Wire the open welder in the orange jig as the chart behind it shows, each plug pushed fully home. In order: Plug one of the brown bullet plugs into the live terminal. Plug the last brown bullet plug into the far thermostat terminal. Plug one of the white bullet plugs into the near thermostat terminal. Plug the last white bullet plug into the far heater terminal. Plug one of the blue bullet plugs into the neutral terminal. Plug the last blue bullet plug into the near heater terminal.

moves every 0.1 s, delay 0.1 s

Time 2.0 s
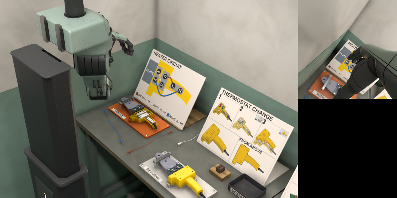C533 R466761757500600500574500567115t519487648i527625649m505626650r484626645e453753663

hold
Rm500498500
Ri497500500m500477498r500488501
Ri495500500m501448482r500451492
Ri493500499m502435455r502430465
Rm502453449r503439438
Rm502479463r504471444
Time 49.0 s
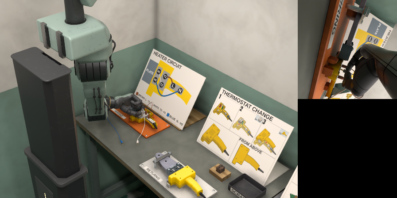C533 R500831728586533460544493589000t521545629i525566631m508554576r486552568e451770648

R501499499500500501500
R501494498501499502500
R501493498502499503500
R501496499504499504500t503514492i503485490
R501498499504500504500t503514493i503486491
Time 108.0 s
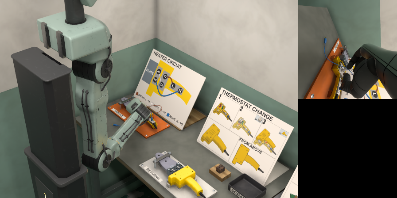C533 R497826713536579549442478578006t522538629i524575631m508552589r486548579e456786588

R491501503496513512500
R492500502495513512500
R493500501495513512500
R495499501495513512500
R496498502495514512500
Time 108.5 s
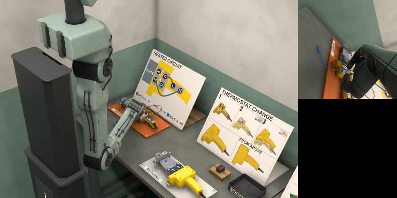C533 R492827713527590533469475592006t522538629i524575631m508552589r486548579e457786589

R496499501495514512500
R495499500496513512500
R495499500498513512500
R495499501498514512500
R494501502498514512500
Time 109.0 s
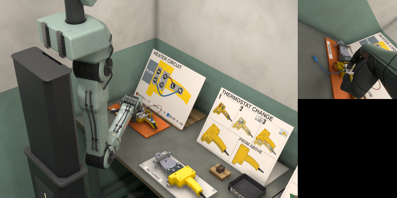C533 R489827713513597522496479598006t522538629i524575631m508552589r486548579e459787591

R493503502497513512500
R491506502497512511500
R490508503497512511500
R489509504497513511500
R488509504497513510500
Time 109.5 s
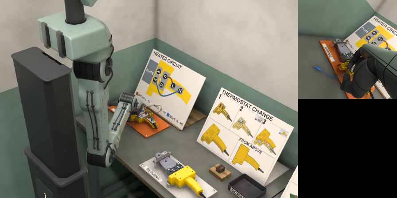C533 R484829714494599515528487595006t522538629i524575631m508552589r486548579e459787593

R487510504497512510500
R488510504497512511500
R488510504497512511500
R488510504497511510500
R490508504498509508500
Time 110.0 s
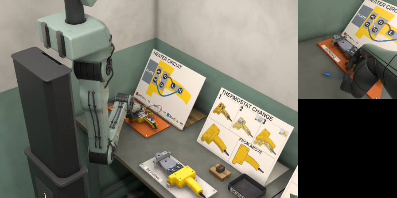C533 R477834716479597513550499587006t522538629i524575631m508552589r486548579e460786597

R493506503498507507500
R496503501499504504500
hold
hold
hold
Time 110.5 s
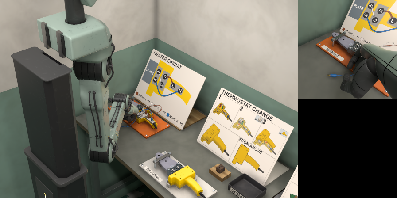C533 R473837718469594513560508579006t522538629i524575631m508552589r486548579e460786599

R489508504500501500500t500499500i500501500
R479516507501501501500
R480519507
R486519505501501501500
R492517503
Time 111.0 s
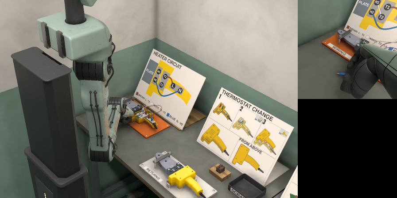C533 R465844720468594514561508579007t522537629i524576631m508552589r486548579e460786600

R498513502
R501507501
hold
hold
Rt500502500i500499501
Rt500505500i500496501
